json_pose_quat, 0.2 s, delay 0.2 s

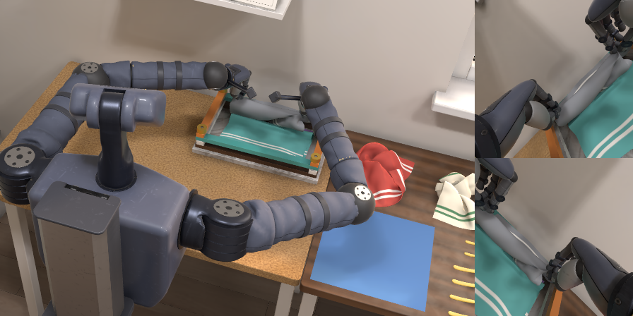R 701 -277 902, 27 0 -96, 94 22 26, 0, tips 15 33 123, 21 45 124, 5 44 124, -13 47 122, -28 49 110. L 699 -88 901, 28 0 -96, -93 25 -27, 0, tips 14 -40 122, 21 -46 124, 2 -46 125, -13 -47 122, -28 -49 110. Base. Camera -839 -427 2144, 71 15 -69, 28 -96 8
{"right": {"position": [0.701, -0.277, 0.902], "rotation": [0.105, 0.620, 0.772, 0.086], "gripper": 0.000, "thumb": [0.015, 0.033, 0.123], "index": [0.021, 0.045, 0.124], "middle": [0.005, 0.044, 0.124], "ring": [-0.013, 0.047, 0.122], "little": [-0.028, 0.049, 0.110]}, "left": {"position": [0.699, -0.088, 0.901], "rotation": [0.109, -0.607, 0.782, -0.087], "gripper": 0.000, "thumb": [0.014, -0.040, 0.122], "index": [0.021, -0.046, 0.124], "middle": [0.002, -0.046, 0.125], "ring": [-0.013, -0.047, 0.122], "little": [-0.028, -0.049, 0.110]}, "base": [0.000, 0.000, 0.000]}

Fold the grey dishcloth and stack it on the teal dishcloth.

{"right": {"position": [0.699, -0.277, 0.901], "rotation": [0.103, 0.621, 0.773, 0.086], "thumb": [0.018, 0.060, 0.111], "index": [0.018, 0.029, 0.116], "middle": [0.005, 0.038, 0.119]}, "left": {"position": [0.697, -0.088, 0.900], "rotation": [0.108, -0.607, 0.783, -0.083], "thumb": [0.019, -0.064, 0.110], "index": [0.019, -0.029, 0.116], "middle": [0.005, -0.038, 0.120]}}
